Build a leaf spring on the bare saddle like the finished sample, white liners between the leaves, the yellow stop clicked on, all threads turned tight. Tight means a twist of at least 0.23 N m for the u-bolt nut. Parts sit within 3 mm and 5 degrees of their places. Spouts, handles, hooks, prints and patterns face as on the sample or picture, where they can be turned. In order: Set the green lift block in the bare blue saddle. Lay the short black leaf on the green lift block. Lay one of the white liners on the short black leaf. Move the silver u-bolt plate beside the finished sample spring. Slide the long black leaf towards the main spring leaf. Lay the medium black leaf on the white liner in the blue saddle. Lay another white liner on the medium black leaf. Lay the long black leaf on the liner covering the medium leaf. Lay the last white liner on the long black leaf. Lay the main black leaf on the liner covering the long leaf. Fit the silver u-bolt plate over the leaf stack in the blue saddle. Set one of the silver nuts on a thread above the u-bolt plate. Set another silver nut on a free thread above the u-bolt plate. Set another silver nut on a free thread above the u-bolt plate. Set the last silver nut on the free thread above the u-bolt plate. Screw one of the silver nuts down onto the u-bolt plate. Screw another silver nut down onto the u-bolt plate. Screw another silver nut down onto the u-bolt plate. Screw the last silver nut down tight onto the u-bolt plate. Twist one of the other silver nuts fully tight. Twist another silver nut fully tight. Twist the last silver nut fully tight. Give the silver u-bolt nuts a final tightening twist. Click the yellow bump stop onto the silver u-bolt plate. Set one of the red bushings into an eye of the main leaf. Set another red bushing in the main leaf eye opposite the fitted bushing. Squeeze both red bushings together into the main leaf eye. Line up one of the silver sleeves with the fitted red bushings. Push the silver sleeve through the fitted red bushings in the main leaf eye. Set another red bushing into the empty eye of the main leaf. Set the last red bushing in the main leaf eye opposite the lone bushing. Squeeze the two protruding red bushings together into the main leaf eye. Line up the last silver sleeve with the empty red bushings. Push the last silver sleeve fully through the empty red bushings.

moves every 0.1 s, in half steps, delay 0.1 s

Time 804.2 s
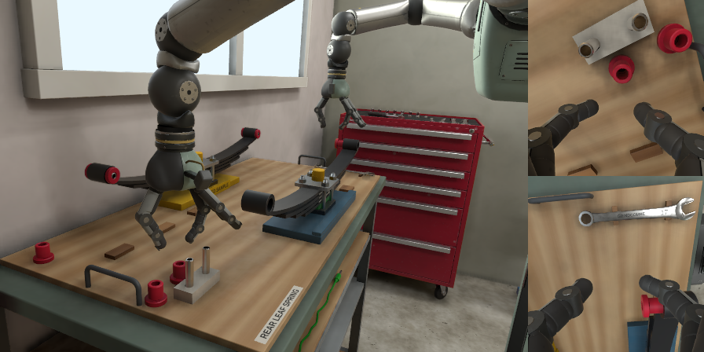C515 R556536577500600500591500458044t500468645i523597634m500530647r477600631e622441597 L464564402500600500418500442033t500526645i523398630m500476646r477397629e522458368

hold
hold
L507510492
L511524486499500498500
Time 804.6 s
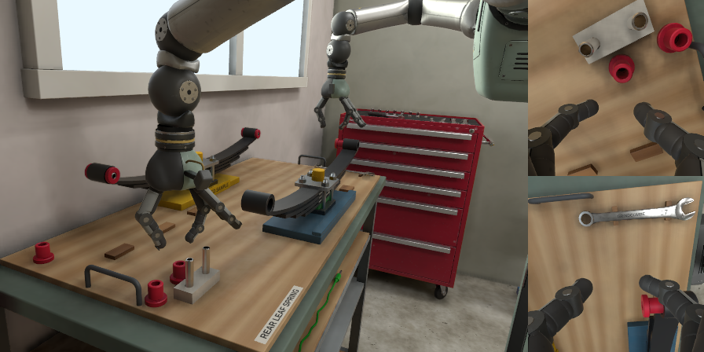C515 R556536577500600500591500458044t500468645i523597634m500530647r477600631e622441597 L464565401500600500418500442033t500526645i523398630m500476646r477397629e522458368

L511528482
L511524482
L511520482
L509516487
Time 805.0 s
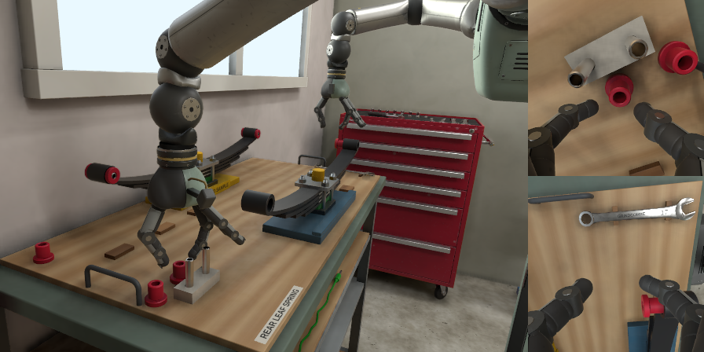C515 R555536577500600500591500458044t500468645i523597634m500530647r477600631e622441597 L466571397501600500418500442033t500526645i523398630m500476646r477397629e523461366

L507510490
L504506494
hold
hold
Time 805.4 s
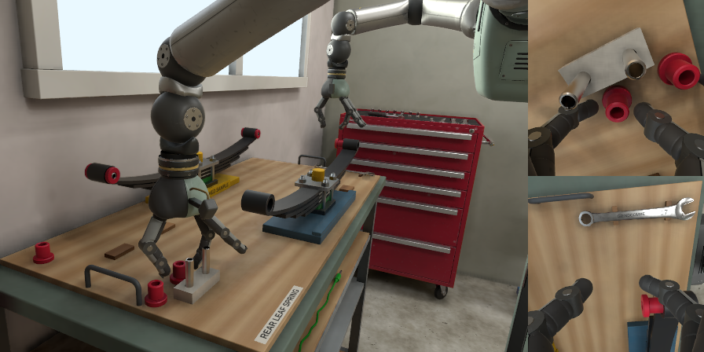C515 R555536577500600500591500458044t500468645i523597634m500530647r477600631e622441597 L467573396501600500418500442033t500526645i523398630m500476646r477397629e523462366

Lt500499500m500501500
Lt500495500m500504500
hold
Lt500495500m500504500
Lt500495500m500504500
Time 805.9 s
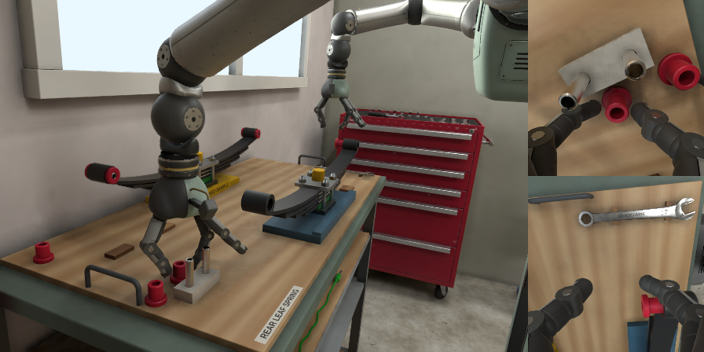C515 R556536577500600500591500458044t500468645i523597634m500530647r477600631e622441597 L467573396501600500418500442025t500522645i523398630m500479646r477397629e523462366

Lt500496500m500504500
Lt500496500m500504500
Lt500496500m500504500
Lt500501500m500499500
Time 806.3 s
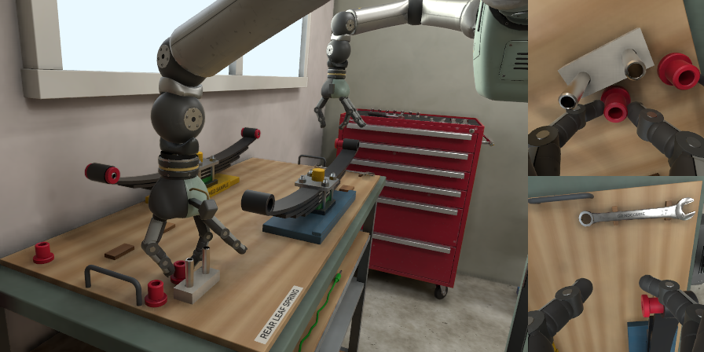C515 R556536577500600500591500458044t500468645i523597634m500530647r477600631e622441597 L467573396501600500418500442018t500518645i523398630m500483647r477397629e523462366

Lt500495498i500501500m500508497r500502502
Lt500489496i500504503m500517493r500506505
Lt500485494i500507505m500523490
Li500506505r500506505
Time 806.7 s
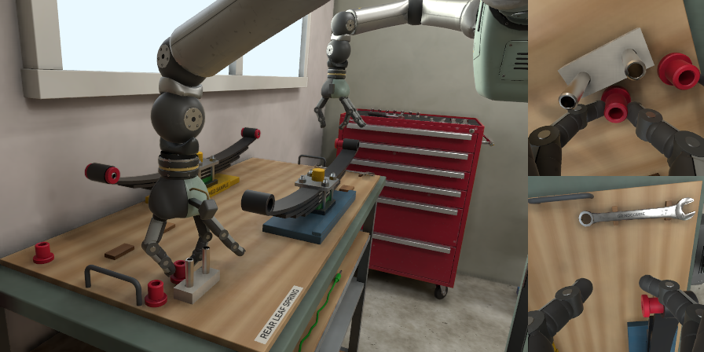C515 R555536577500600500591500458044t500468645i523597634m500530647r477600631e622441597 L467573396501600500418500442015t500517644i523405636m500485646r477402633e523462366

Lt500485494i500504503r500506505
Li500502501r500506505
Li500502501m500522490r500507505
Li500503502
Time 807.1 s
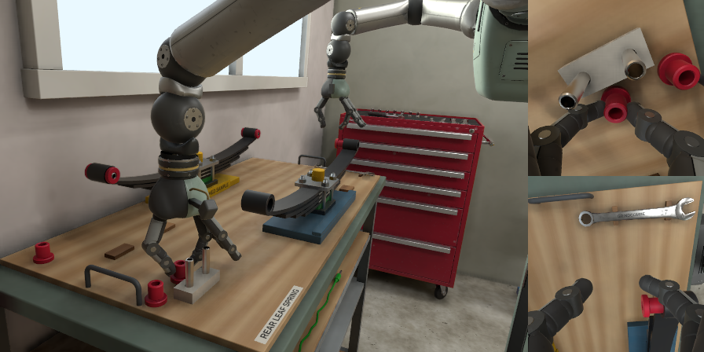C515 R556536577500600500591500458044t500468645i523597634m500530647r477600631e622441597 L467573396501600500418500442015t500517644i523410639m500485646r477408638e523462366

R501500497498500501500 L501494502i500505503
R491500486495500503500 L499484512r500503502
R478502472489500505500 L495468522
R463504458482500508500 L491448528i500503501r500503502
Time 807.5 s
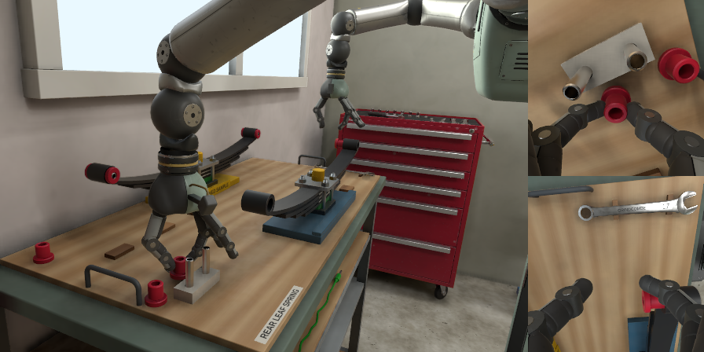C515 R553536574498600496591500458044t500468645i523597634m500530647r477600631e621442597 L466570398500600500418500442015t500517644i523415642m500485646r477412641e523461367

R450506444476500511500 L492432530
R442508432473500513500e472516493 L496418524500502500500i500503501r500501500
R438508427472500515500 L503416516501504502500i500504502r500499499
R436506424470500516500 L514430525504514505500i500505502r500500499
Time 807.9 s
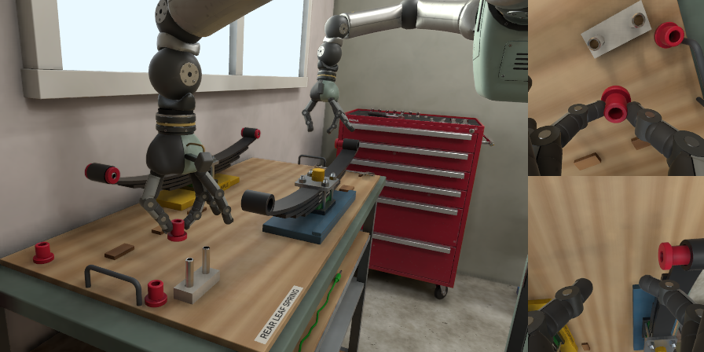C515 R542538561491597479591499458044t500468645i523597634m500530647r477600631e617445596 L464555403500600500418500443015t500517644i523418643m500485646r477415642e522456367

R437506426469502514500 L523450540508528507500r500503501e513476481
R436508424469500514500 L531472563510540513500r500505502e513484481
R435510426470500516500 L536488578514550516500r500506503
R435510426470500516500 L539496584515554517500r500506503
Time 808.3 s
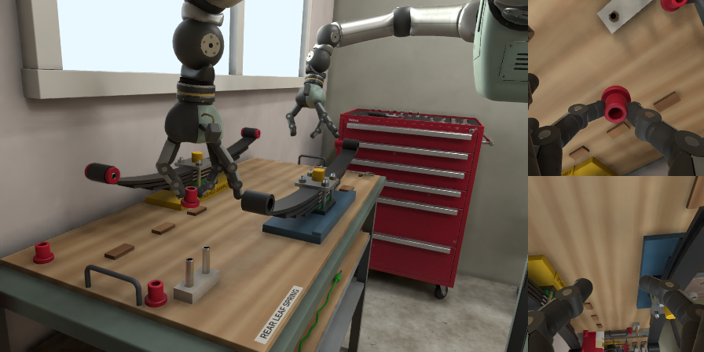C515 R525540542480588456591499458044t500468645i523597634m500530647r477600631e609454594 L470546416492599509405495469015t500517644i523423645m500485646r477418643e527451361

R438508427469502514500 L539496584515554517500
R444508436473502513500 L539496584516554517500
R453506447477500513500 L538498582516556517500
R469504461483500510500 L536498583515556519500e497502503
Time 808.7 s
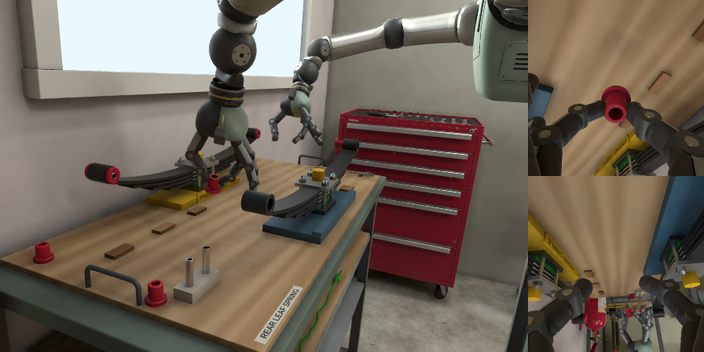C515 R513541529473576441591499458044t500468645i523597634m500530647r477600631e604462591 L477546433486596523401485504015t500517644i523423645m500485646r477422645e528452358

R483502477490500507500 L536496583515554517500
L536496583516554517500
L533498582516554517500
R503498501 L532498584517556518500
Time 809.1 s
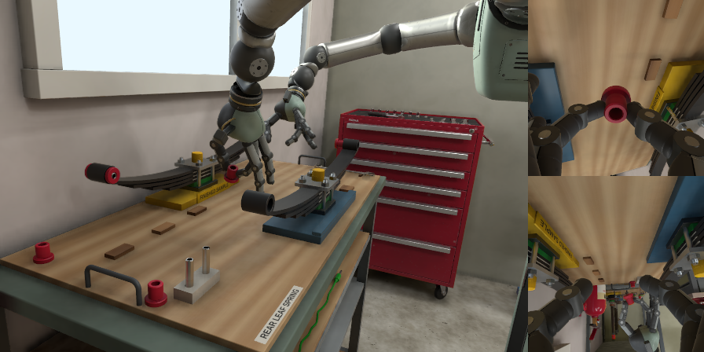C515 R509542524471571436591500458044t500468645i523597634m500530647r477600631e602466589 L485545454487590542417467545015t500517644i523423645m500485646r477422645e527454360

R502498499 L532498584515556519500
L530498583515554517500e476504540
L530496583515554517500e474500545
L530496585515554517500e473504552
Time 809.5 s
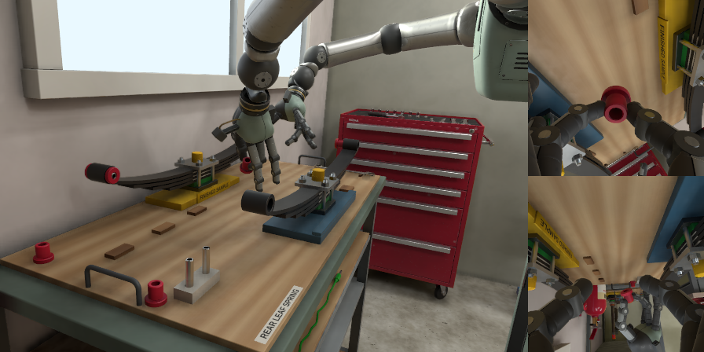C515 R509542524471571436591500458044t500468645i523597634m500530647r477600631e602466589 L492545473496583556448451570015t500517644i523423645m500485646r477422645e522455368

L531498587516556517500e472508559
L529498588517556518500
L527498587515554519500
L528496589515554517500
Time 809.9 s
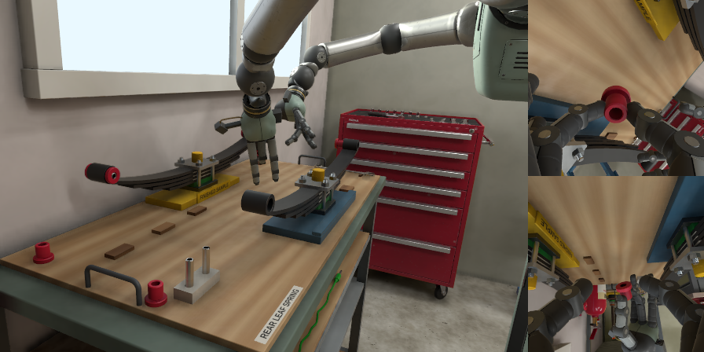C515 R509542524471571436591500458044t500468645i523597634m500530647r477600631e602466589 L498545492511576564487437577015t500517644i523423645m500485646r477422645e516456381

L527496587515554517500
L523496579514548516500
L521496565511540515500
L516496545509528509500
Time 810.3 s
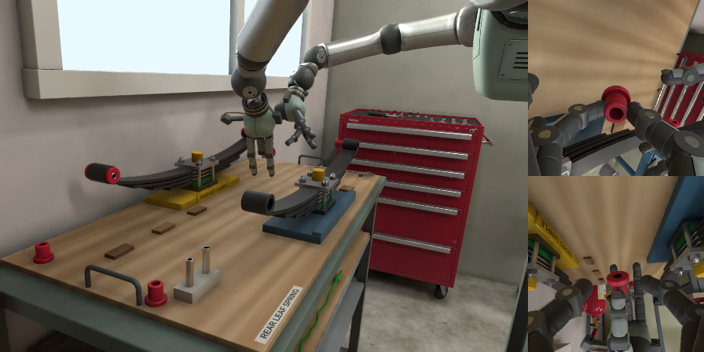C515 R509542524471571436591500458044t500468645i523597634m500530647r477600631e602466589 L504544510526572565523431568015t500517644i523423645m500485646r477422645e512457398

L510498526505516506500
L504498509
L503498501
L501498497502500499500
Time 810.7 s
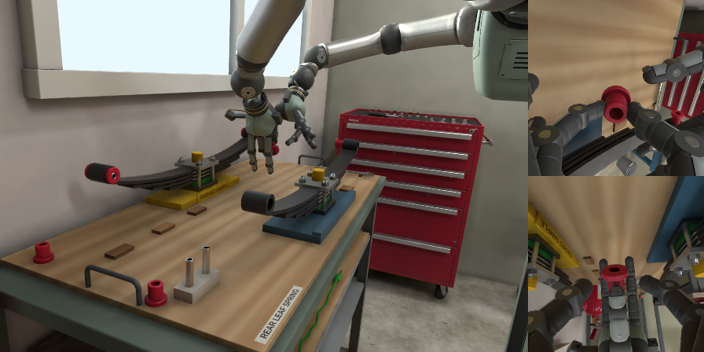C515 R509542524471571436591500458044t500468645i523597634m500530647r477600631e602466589 L505544514529571564530430565015t500517644i523423645m500485646r477422645e512457402

hold
hold
R495508489498500501500
R490516478496502502500
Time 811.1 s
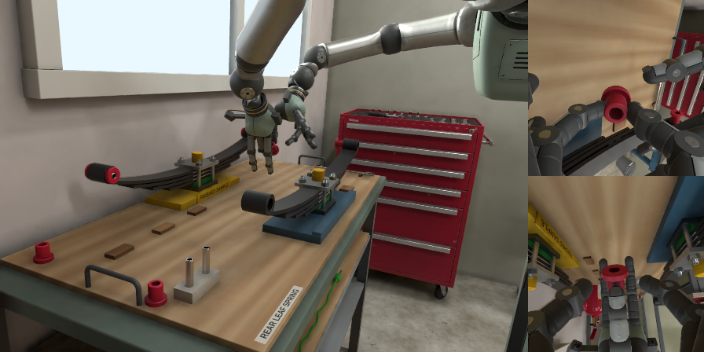C515 R508542523470570436591500458044t500468645i523597634m500530647r477600631e601467589 L505544514529571565530429564015t500517644i523423645m500485646r477422645e512458402

R490520474
R492518477
R495514485
R499508489
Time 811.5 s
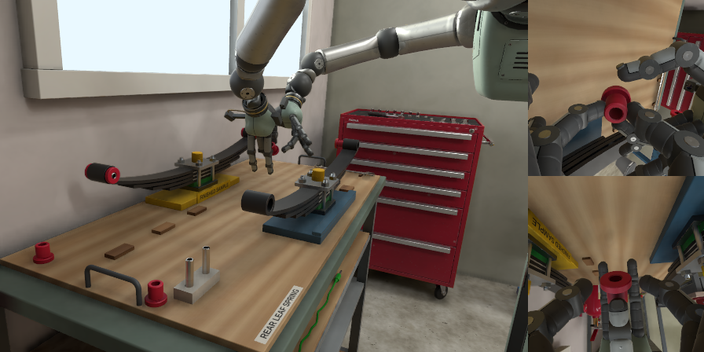C515 R506547519470570435591500457044t500468645i523597634m500530647r477600631e598470586 L505544513529571565529429564015t500517644i523423645m500485646r477422645e512458402

hold
hold
Rt500502500m500498500r500502498
Rt500506500m500495500
Rm500495500
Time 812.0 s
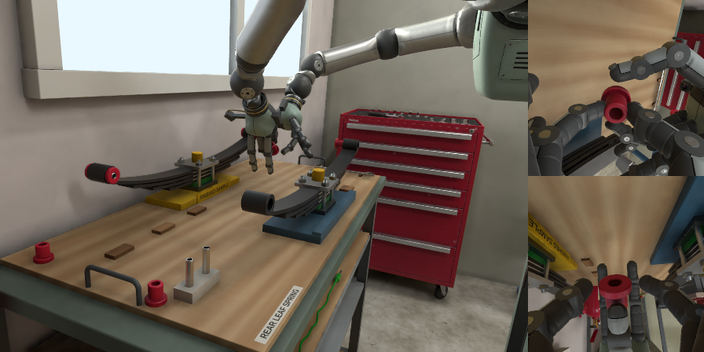C515 R506547518470570435590500457041t500470645i523597634m500528647r477600632e598470586 L505544513529571565529429564015t500517644i523423645m500485646r477422645e512458402

Rt500506500m500495500r500503497
Rt500506500m500495500
Rt500506500m500495500
Rt500506500m500495500
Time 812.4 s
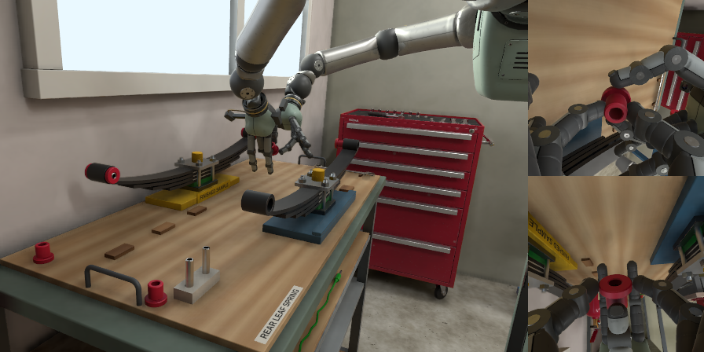C515 R506547518470570435590500457029t500476645i523597634m500523647r477599632e598470586 L505544513529571565529429564015t500517644i523423645m500485646r477422645e512458402

Rt500502499m500499499
R502500499t500505498i500504496m500493498r500503498
Rt500509496i500501499m500486495r500499500
Rt500511496i500497502m500483494r500496504
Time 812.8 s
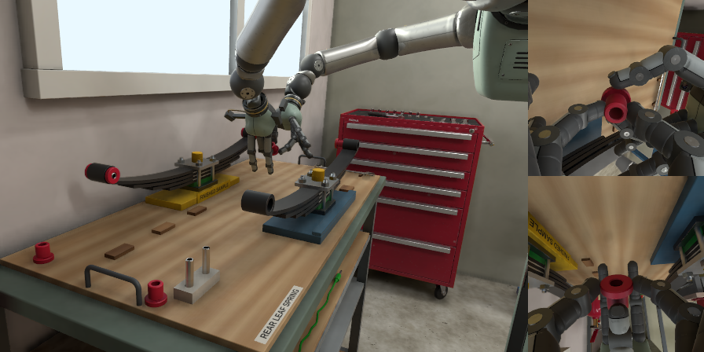C515 R506547518470570435590500457026t500478645i523597634m500522646r477600632e598470586 L505544513529571565529429564015t500517644i523423645m500485646r477422645e512458402

Ri500495503r500494505
Ri500496503r500494505
Ri500498501r500493505
Rt500511497r500494504
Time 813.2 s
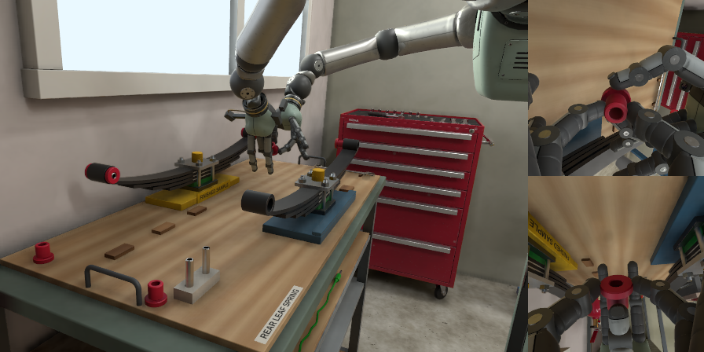C515 R506547518470570435590500457026t500478645i523588640m500521646r477592638e598470586 L505544514529571565529429564015t500517644i523423645m500485646r477422645e512458402

Ri500501499r500495503 Lt500488496m500516494
Rr500495503 Lt500496498m500506498
Rr500495503 Lt500501500m500499500
Rr500495503
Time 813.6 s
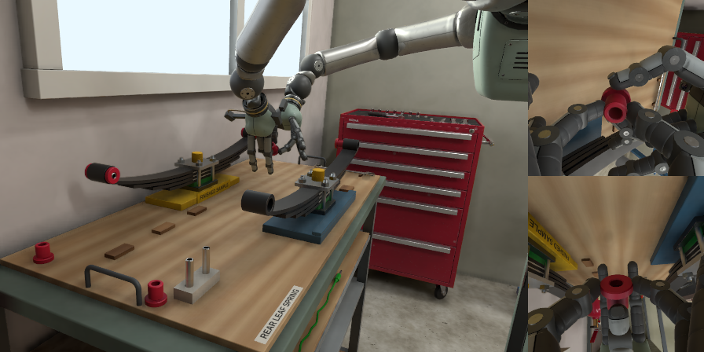C515 R506547518470570435590500457025t500478645i523585643m500521646r477586641e598471586 L505544513529571565529429564017t500518644i523423645m500483646r477422645e512458402

Lt500501500
Lt500501500m500500499
Lt500503500m500498500
Lt500508500i500492496m500493500r500492496
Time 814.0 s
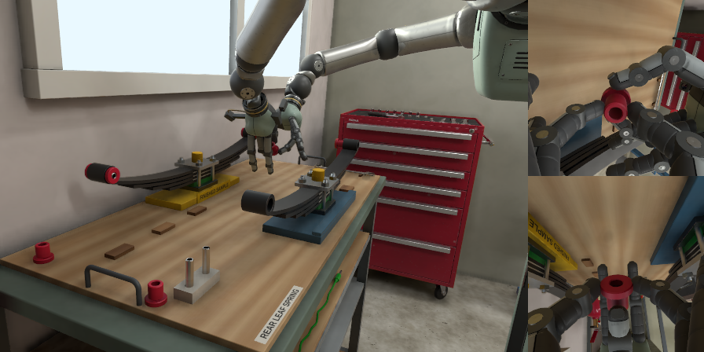C515 R506547518470570435590500457025t500478645i523585643m500521646r477583643e598471586 L505544513529571565529429564020t500519645i523423645m500482646r477422645e512458402

Li500486492r500485492
Lt500505500i500486492r500481488
Li500487492r500487491
Li500490494r500489492
